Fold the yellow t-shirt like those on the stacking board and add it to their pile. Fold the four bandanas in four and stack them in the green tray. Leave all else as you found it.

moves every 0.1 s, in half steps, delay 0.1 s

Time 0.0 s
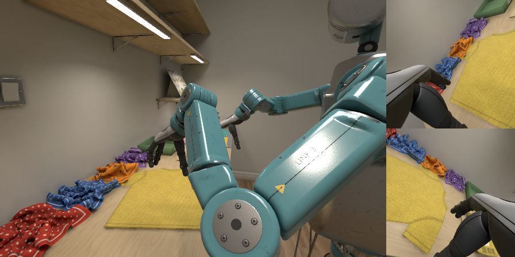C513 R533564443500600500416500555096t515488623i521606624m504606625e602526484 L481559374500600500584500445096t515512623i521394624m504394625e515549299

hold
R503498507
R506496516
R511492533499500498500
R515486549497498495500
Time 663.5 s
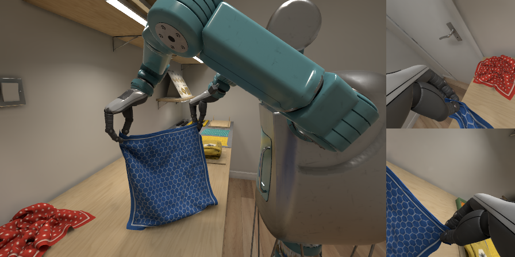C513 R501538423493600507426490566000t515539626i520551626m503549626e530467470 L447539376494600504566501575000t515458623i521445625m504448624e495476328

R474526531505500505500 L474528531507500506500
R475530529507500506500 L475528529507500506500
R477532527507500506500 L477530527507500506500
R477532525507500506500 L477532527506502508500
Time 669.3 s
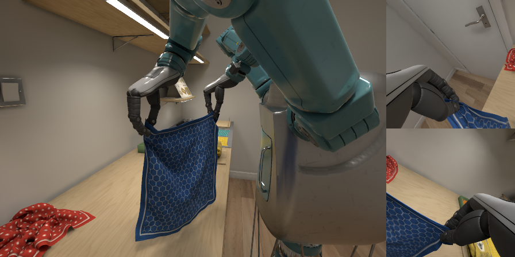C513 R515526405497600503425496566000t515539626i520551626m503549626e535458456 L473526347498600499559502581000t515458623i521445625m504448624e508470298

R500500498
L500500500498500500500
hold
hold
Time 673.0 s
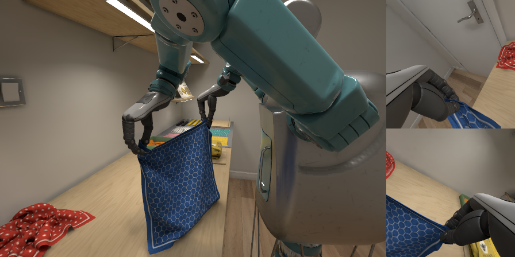C513 R510533412497600503425496567000t515539626i520551626m503549626e532462462 L466540355498600499558502582000t515458623i521445625m504448624e500474308

R479512526 L466512537503502503500
R479512526503500503500 L466510537503502503500
R479512526503500503500 L466510537503502503500
R479512526503500503500 L467510535503502505500
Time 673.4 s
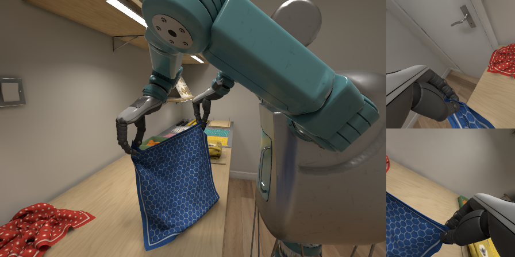C513 R505536418496600505425494566000t515539626i520551626m503549626e531464466 L459542363496600501559501581000t515458623i521445625m504448624e496477315

R479514526503500503500 L467510535e491506537
R479516526 L467510535503502503500
R479516526503500503500e501504515 L467514535503504503500
R479518526505500505500 L469516536505504505500
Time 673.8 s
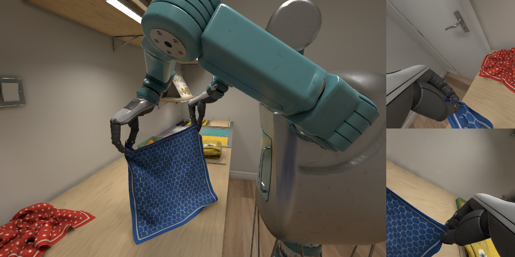C513 R501539423494600507426491566000t515539626i520551626m503549626e530467470 L452544370494600503560501580000t515458623i521445625m504448624e494479323

R480520524505500505500 L469516536504504507500
R482524524505500505500 L469518534507504506500
R480526524505500505500 L469520534507504506500
R480526524507500506500 L469522534505504505500
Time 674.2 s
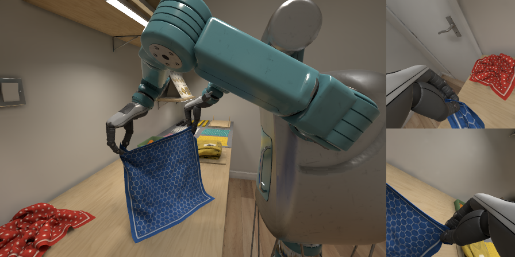C513 R496543429491599510426486566000t515539626i520551626m503549626e530468472 L446548378491599507562500578000t515458623i521445625m504448624e492483329

R480526524507500506500 L471522534504504507500
R482530524505500505500 L472524532506504508500
R480532524505500505500 L472526532507504506500
R480532524505500503500 L472526532505504505500
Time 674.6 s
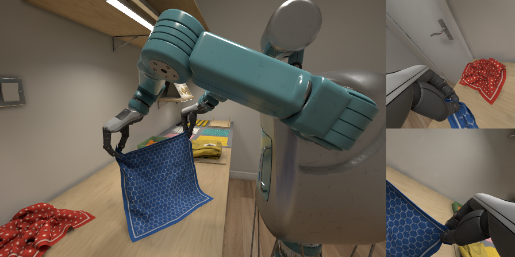C513 R492549434487598514427481565000t515539626i520551626m503549626e527472473 L439553385487599511564500577000t515458623i521445625m504448624e490487334

R479532526507500504500 L474526533505502505500
R479532526507500506500 L472528532507502506500e496518532
R477534525505500505500e492510500 L472528530507500506500e499522531
R477534525505500505500e489516502 L475530529505500505500
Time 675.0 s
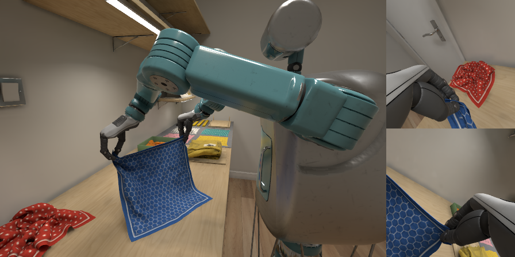C513 R488556439484597519427476564000t515539626i520551626m503549626e525476474 L433558392484598515566499575000t515458623i521445625m504448624e489492340

R477534525505500505500 L477532529505500505500
R480538524505500505500 L477534529505500505500e498538526
R479540526505500505500 L477534527505500505500e495550521
R480538524e487538513 L477532525505500505500e497548522
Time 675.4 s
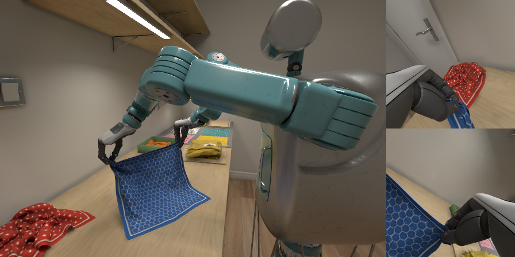C513 R483563445481596522428471563000t515539626i520551626m503549626e522480474 L428565398481596519566499575000t515458623i521445625m504448624e488499347

R483534521503500503500e489544522 L480530522505500503500e501536523
R485528519503500503500e490538516 L483526519503500503500e504528519
R489520514503500503500e493528511 L489520514503500503500e501526513
R492514508e497522512 L492512508e501522506
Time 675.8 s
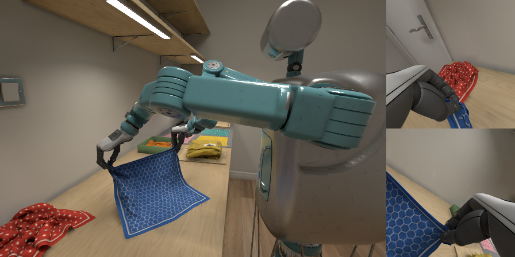C513 R479571449479595525429468562000t515539626i520550626m503549626e520488477 L424571403479595521566498575000t515458623i521445625m504448624e488508352

hold
L500502502
R500500500
hold
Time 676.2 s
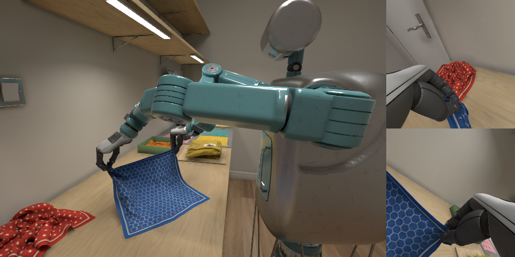C513 R478572451478594525429467562000t515539626i520550626m503549626e519491478 L423573404478595522566498575000t515458623i521445625m504448624e488510352

hold
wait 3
R503502497 L502502499498502500500
R508504494498500500500 L505504495496502499500
R513510491495502497500 L511508490495502497500
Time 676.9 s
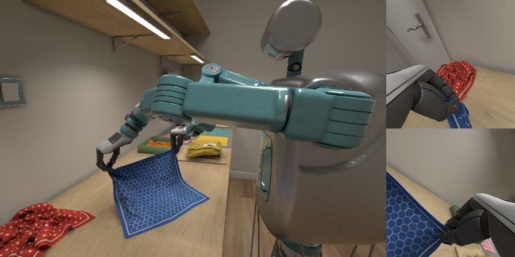C513 R478573450478594525429467562000t515539626i520550626m503549626e519491478 L423573404478595522566498575000t515458623i521445625m504448624e488510352

R517514488493502494500 L515512487493502494500
R523518483491502494500 L519516482491504494500
R526520477491504494500 L522518478491504494500
R524520475491504494500 L522518476491502494500
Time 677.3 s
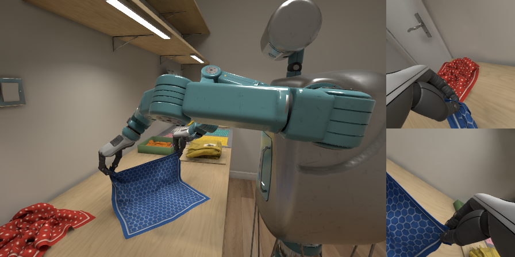C513 R482576447482596520429473565000t515539626i520551626m503549626e518493478 L427576401482597517568500573000t515458623i521445625m504448624e488510350

R524520475491502494500 L524520477491502494500
R524520475493500494500 L524520475491502494500
R525520473493500494500 L523520473494500492500
R523520473493500494500e490512481 L523518471494498492500
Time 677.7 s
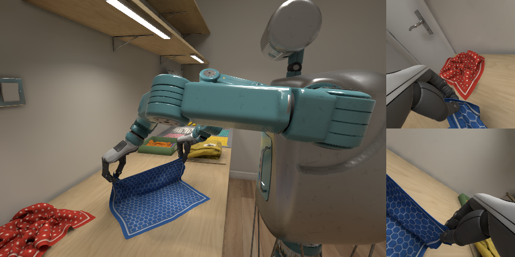C513 R487580442486598516429479567000t515539626i520551626m503549626e516497476 L431580396486598512569501572000t515458623i521445625m504448624e487511347

R523520473493500494500 L523520471493500494500
R523520473493500494500 L523520473493500494500
R523520473494500492500 L521522474493500494500
R521522474493500494500e492532492 L521522474493500494500
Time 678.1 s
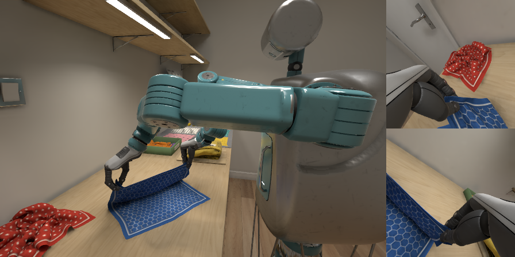C513 R493584435490599511428485568000t515539626i520551626m503549626e514500473 L437584390491599507569501573000t515458623i521445625m504448624e486511342

R521522474495500495500e492544500 L523522473495500495500
R523524475495500497500 L523524475495500495500
R523524475495500497500 L521524474e496516481
R523526475497500497500 L521526474497500497500e497522479
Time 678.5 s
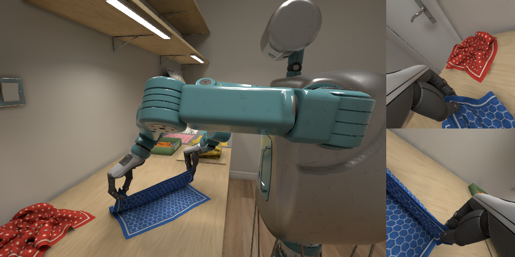C513 R497588430493600507428490569000t515539626i520551626m503549626e513507472 L441588385494600504569502572000t515458623i521445625m504448624e485512339

R520526476497500497500 L522526476495500497500
R520528476495500497500e496542493 L520526476495500497500
R520528478495500495500e499552498 L520528478495500495500
R520528478495500495500e499546494 L520530478495500495500
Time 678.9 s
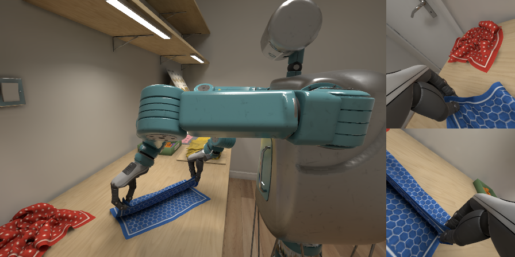C513 R502595424496600504428495569000t515539626i520551626m503549626e511514468 L446595379496600500569503572000t515458623i521445625m504448624e485516335

R520530478495500497500 L518530477495500495500
R519530480495500497500 L518530477495500497500
R517530479495500495500 L517532479495500497500
R514528483495500495500 L514528483495500495500
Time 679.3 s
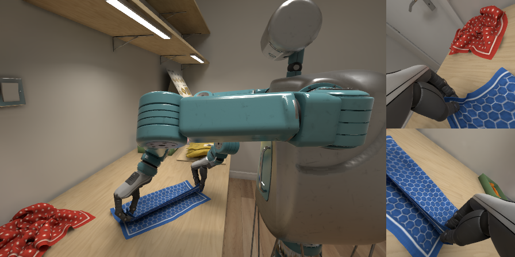C513 R506601420499600500428499569000t515539626i520551626m503549626e511522466 L450601374499600496569503572000t515458623i521445625m504448624e484519333

R511526486495500497500e504532499 L511524486
R509518490e505532503 L509518490497500497500
R506512493499500498500e507528506 L506514493
R503506497 L503506497
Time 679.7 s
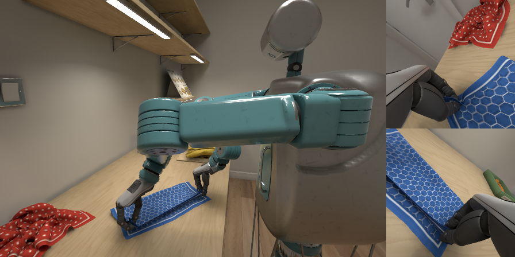C513 R508606417501600498427503569000t515539626i520551626m503549626e511528465 L452606371502600494569503572000t515458623i521445625m504448624e485522332

hold
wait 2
R502500499t502517494i500490496m501496497 L498500500t501493498i500507498
R505500497t501512496i500494497m501498498 L497500497t501499499i500502499m500498500
R505498495t500500498i500505500m501506499 L495498495t500506501i500497500m500494501
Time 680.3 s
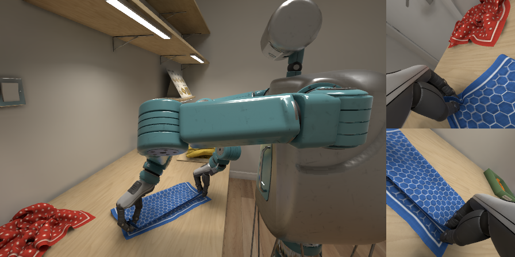C513 R508606417502600498428503569000t515539626i521551626m503549626e512530465 L452606371502600494569503572000t515458623i521445625m504448624e485522332

R505498495t500503499i500505501m501503500 L493498494t500507501
R505496495t500498498i500508499m500508500 L493496494t500512502i500491501m500491501
R505496495t501502499i501509501m500503501 L495496495t500506501i500496501m500496501
R505494495t501495499i500511498m500507500 L495494495t500508500i500493500m500493500
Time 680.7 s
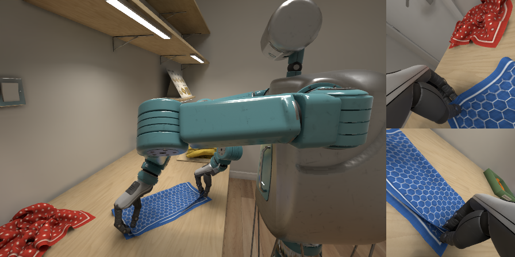C513 R510606416502600498428503569000t514538625i521553626m504554625e512531464 L451606370502600494569503572009t515465624i521441625m504441625e485522331

R505494495t500498500i500503500m500501500 L495494497t500502500i500498500m500498500
R505494495t500493500i500505499m500506499 L495492497t500507500i500493500m500493500
R505492495t500496500i500501500m500503500 L495492495t500502500i500498500m500498500
R505492495t500491500i500507500m500508500 L495492495t500507500i500493500m500493500
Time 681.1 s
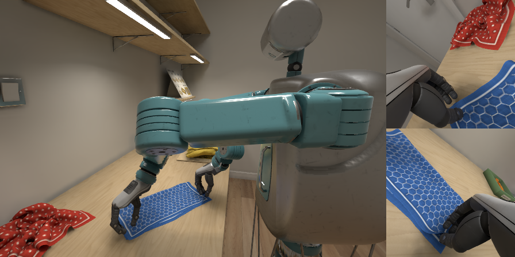C513 R511604415502600498428503569010t515535624i521561625m504559625e512531463 L450604369502600494569503572021t515471624i521435625m504435625e485521330

R505490495t500497500i500502500m500503500 L497492495t500502500i500499500m500498500
R505490495t500493500i500506500m500507500 L497490495t500507500i500493500m500493500
R503490497t500490500i500510500m500510500 L495490495t500506500i500494500m500494500
R503494497 L497492497i500495500m500495500
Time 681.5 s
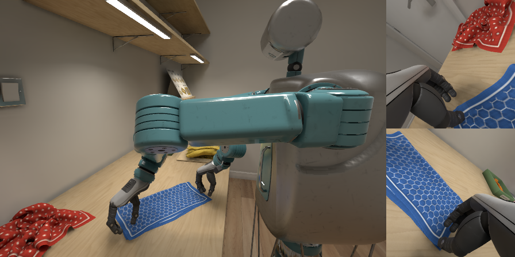C513 R512602414502600498428503569022t515528624i521565625m504565625e511530462 L449603368502600494569503572031t515476624i521430625m504430625e484520328

hold
R500500500
Rm500501500
hold
R498498501500496500500t500496500i500503500m500504500 L502498500t500503500i500497500m500497500
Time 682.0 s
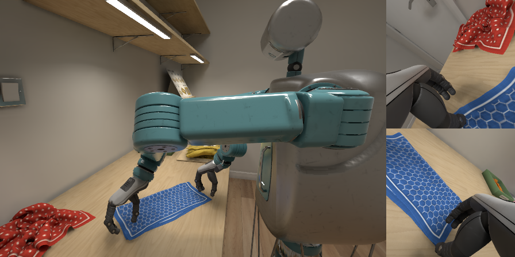C513 R512602413502600498428503569041t515519624i521575625m504575625e511530462 L449602367502600494569503572041t515481624i521425625m504425625e484519328

R495494503500492502500m500503500 L503494503
R490488506500488502500 L506488508i500497500
R486480509500482502500 L512482511
R480474514501476504500 L515476514e499480506
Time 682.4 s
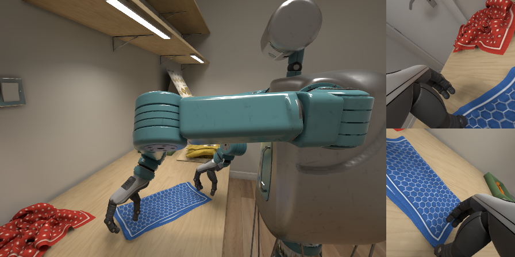C513 R511600414501600497424503565047t515516624i521578625m504578625e511528464 L450600368502600494569503572046t515484624i521423625m504422625e484518328

R476470515501470504500e503450531 L519472517e500478510
R472470514501466506500e506446536 L521470517
R472474514499466506500e511450540 L522474520
R472484514499466504500 L523484518
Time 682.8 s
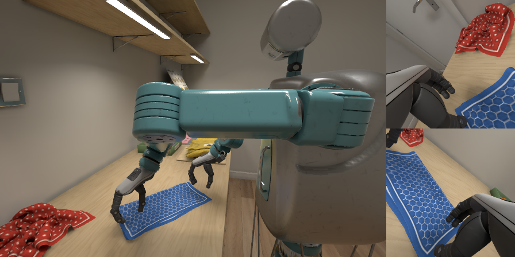C513 R506594417498600498412500548048t515515624i521578625m504578625e512519470 L453595371502600494569503572047t515484624i521422625m504422625e484514330

R470492513500466502500 L522492520502502500500
R467498511498464501500 L524498520503504503500
R461500507496464501500 L528500521505506503500
R458500504494466499500 L528500521505508503500
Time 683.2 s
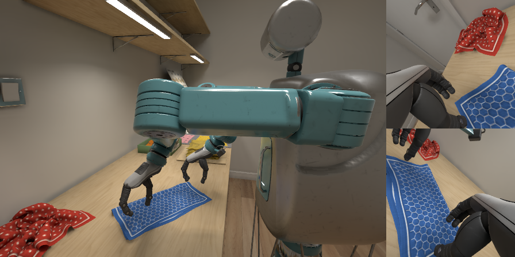C513 R500592419497600496403498525048t515515624i521578625m504578625e515512479 L458592375501600495570503571047t515484624i521422625m504422625e484513331

R454500501494466499500e520472529 L530500521505508503500
R451500499496466499500e515476522 L532500522505508503500
R448498496496466499500e514482520 L531500524505506503500
R448500494496466499500e511492515 L531500524505506503500
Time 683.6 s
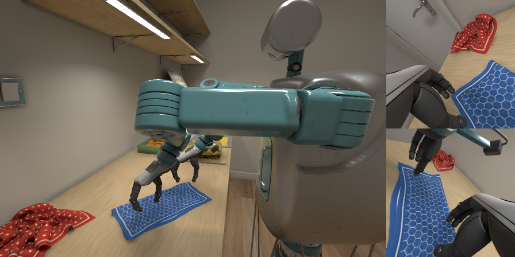C513 R490593419499600493400499500048t515515624i521578625m504578625e519507486 L464592380498600499574502567047t515484624i521422625m504422625e484514333

R447500491494466499500e508500510 L531500524505508503500
R449500490494466499500e504502507 L531502524505508503500
R447500489494466499500 L529502523505508503500
R449500488496464499500e494498490 L528500521505508503500
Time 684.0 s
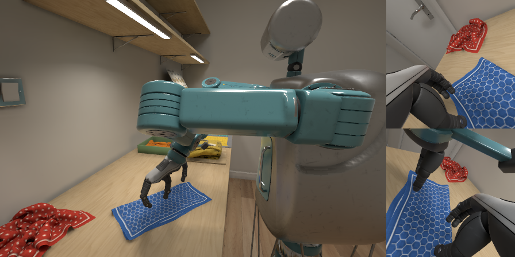C513 R480593418503599490403500475048t515515624i521578625m504578625e521506488 L471592385495600503577502563047t515484624i521422625m504422625e485514335

R454498487496464499500e491498486 L526500519505508505500
R458500488496466499500e487490476 L524500518505506505500
R462502489494466499500e481474459 L523500516505506503500
R462498485495468503500e486500474 L518500512505506503500
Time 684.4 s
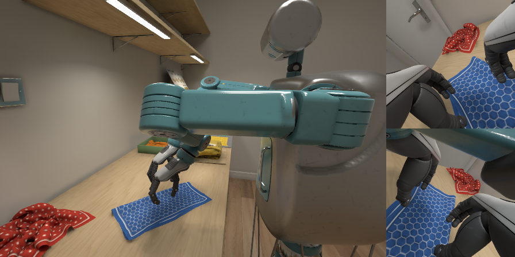C513 R470593415507599489412501452048t515515624i521578625m504578625e519504485 L476593390492599507581502559047t515484624i521422625m504422625e485515338

R467498492496474501500e502558517 L518500510505510503500
R484504500498476491500e504564517 L522500511504516509500
R488502499504468493500e501552504 L519504509502518517500
R497504493498470489500e500554500 L507504504503514515500
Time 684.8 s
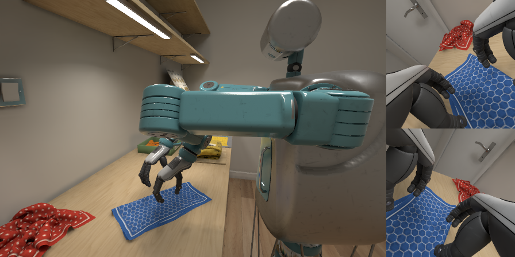C513 R463592414505599487424495435048t515515624i521578625m504578625e519511485 L479592392495599511581498558047t515484624i521422625m504422625e485515338

R499518496497474493500 L504516501504510509500e499526494
R500542500497486495500 L500542502e501560488
R500558500 L498558500e505574489
R500558500 L498558500e507562496
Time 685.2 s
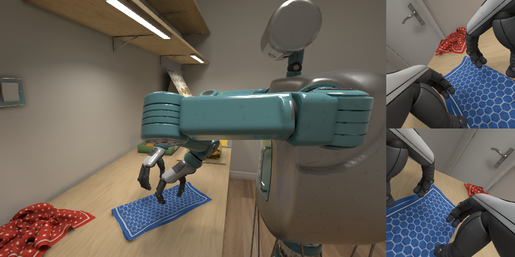C513 R462596413511598487435497424048t515515624i521578625m504578625e519522485 L480596393489598514585502553047t515484624i521422625m504422625e485521338

R502548500 L500546500e509548496
R502534500 L500534500e507538496
R500520500 L500520498e505526495
L500510498
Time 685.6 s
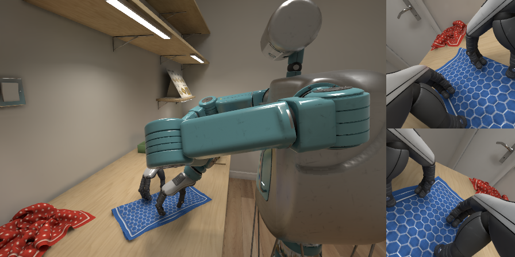C513 R463606413512598486435497424048t515515624i521578625m504578625e519529483 L480606393489598514585502553047t515484624i521422625m504422625e487532337

hold
hold
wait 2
R500504500 L500502500
R500508498 L500506500
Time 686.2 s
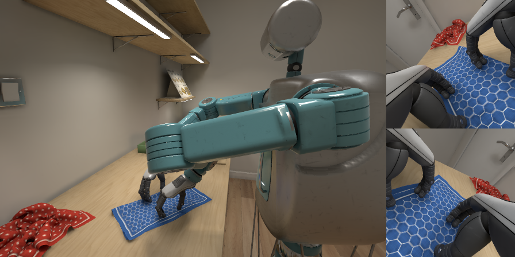C513 R462607413512598487435497424048t515515624i521578625m504578625e518530482 L480608393489598514585502553047t515484624i521422625m504422625e487533336

R502508499 L498508501
R502510499 L498510501t501501500
Lm500499500
Rt501503500i500498500m500499500 L500508500t501498500i500502500m500501500
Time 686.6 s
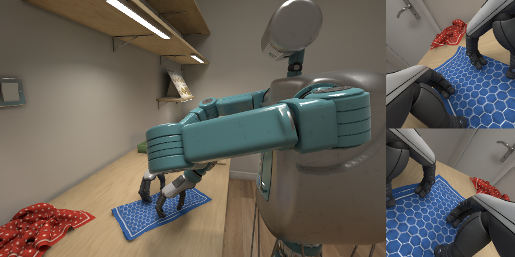C513 R462608413511598486435497424048t514515624i521578625m504577625e518530482 L480608393489598514585503553048t514484624i521422625m504422625e487534336

R502512500t501506500i500497500 Lt501495500i500503500
R502510500t501513499i500493499m500497500 Lt502489499i500507499m500503500
Rt501517498i500491499m500495500 Lt502483498i500509499m500505500
Rt501517497i499490498m500494499 Lt501483497i500510498m500507499
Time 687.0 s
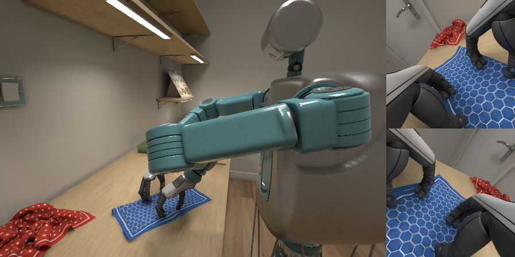C513 R462608413512598487435497424039t515521624i521573625m504576624e518530482 L480608393489598514585502553039t515479624i521427625m504423625e487534336

Rt501513498i499492499m500493500 Lt501488498i500508499m500507500
Rt500505499 Lt500495499m500506500
Rt500500501i500499501 L502508500t500501501i500501501
R504510501t499497501m500497501 Lt499504502i500499501m500503501
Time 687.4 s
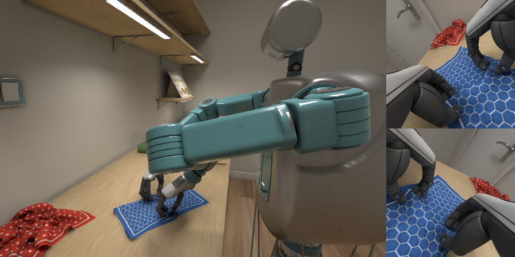C513 R462608413511598486435497424017t516535622i520564624m504569624e518531482 L479608393488598513585503553018t516465622i521436624m504430624e487534337

Rt499495502i501502501m500498501 Lt499505502i500498501
hold
Lm500502501
R503512503 Lt500503501
Rt500497500i500501500 Lt500504501i500499500m500500501
Rt500494501i500503501m500502502 Lt499506501i500497500m500499501
Rt499493501i500504500m500503501 Lt499507501i500496500m500497501
R503510503t499493501i500503500 Lt499507501
Rt499493501m499504502 L502510500t499507501
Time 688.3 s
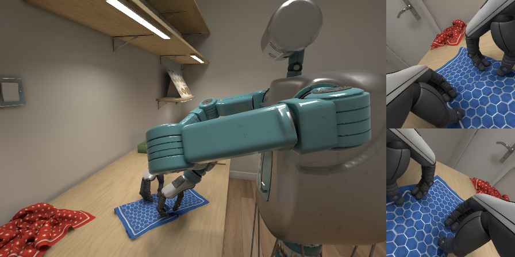C513 R462608412511598486435496424023t516529623i521568625m505567624e518531482 L479608393488598513585503553023t516470624i521432625m504432624e487534337

Rt499496501i500499500m499501502 Lt499504501i500501500m500500501
Rt500501500m500502501 Lt500500501i500501500m500499501
R503512503t500508498i500495499m500500501 Lt500495499i500503499m500500501
Rt501514497i499492498m500498500 Lt501490498i500506499m500502500
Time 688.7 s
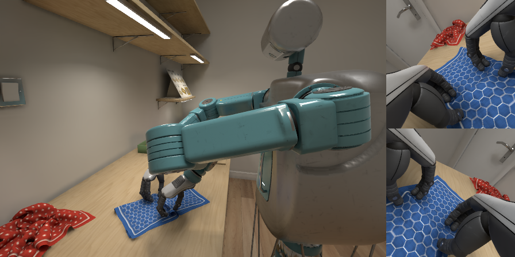C513 R462608412511598486435497424026t516527624i521568625m504568624e518530482 L480608393488598514585503553025t516471624i521431625m504432624e487534336

Rt501515496i499492498 L502508500t501488497i500507499m500503500
R503510503t502518494i499489497m500494499 L502508500t501484495i500510498m500505499
Rt501515494i500490497m500494499 Lt501486495i499510497m500506499
R503510503t501512495i500491497m500494499 L502508500t501488495i499509497m500506499
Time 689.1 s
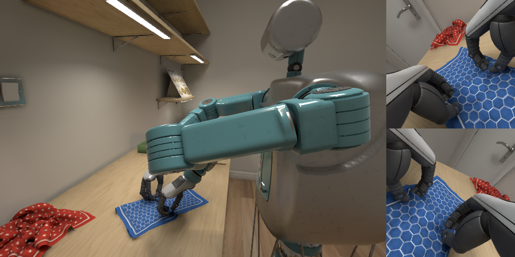C513 R462608412511598486435496424003t517544619i520559623m504564623e518531482 L479608393488598513585503553004t517457620i521440623m504436623e487534337

Rt500508497i500493498m500496500 L502508500t500494498i500505499
Rt500506499i500494499 Lt500496499i500504499
R503510503t499503500i500496499m500499501 L502508500t500499500i500502500m500501501
R503512503t499500501i500497500 L502510499t499502501i500501500
Rt499497501i500499500m500500501 Lt499504502i500499501m500499502
Rt499495502i500500501m500501502 Lt499506503i500498501
L502510500t500504502
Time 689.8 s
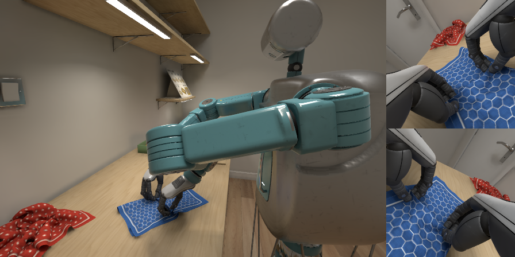C513 R462608412511598486435496424001t517543621i521559624m504560622e519531482 L479608393488598514585503553003t516458621i521440624m505440623e487534337

Lt500501501i500501500m499499502
R503512503t499498501 Li500501500
Rt499497501 Lt500502501
Rt499496501i500501500 Lt500503501i500499500m500499502
Ri500502500 Lt500504502
Rt499496501m500502502 Lt500505502i500498501
Rt499498501 Lm500498502
Rt500500501i500499500m500501502
Rt500504499i500496499m500500501 Lt500501500i500502499m500500501
R503512503t500507498i500494499m500499501 Lt500497499i500505499m500501501
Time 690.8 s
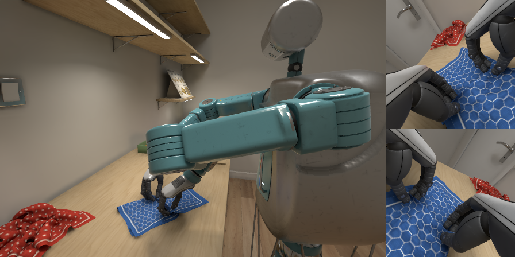C513 R462608412511598486435496424007t516539623i521561625m505560623e518531482 L479608393488598513585503553005t516459623i521438625m504440624e487534337

Rt500507497i500495498 L504510499t500493497i500508498m500503500
Rt500506498m500499501
Ri500497499m500499501
hold
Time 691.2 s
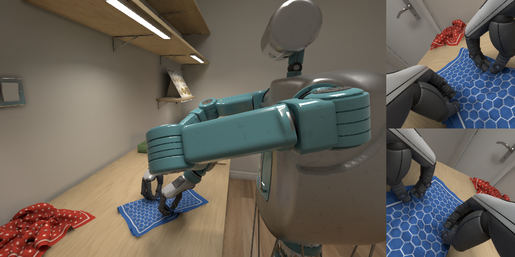C513 R462608412511598486435496424002t516542622i521557624m505559623e518531482 L479608393488598513585503553000t516458622i521443624m504442623e487534337

R503510503 L502510500
Ri500496499
R503512503t500506498m500499500
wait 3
R503506503 L502506499
R503502503 L502500499
R501492502 L502492500t500494498
R502484500 L502482500
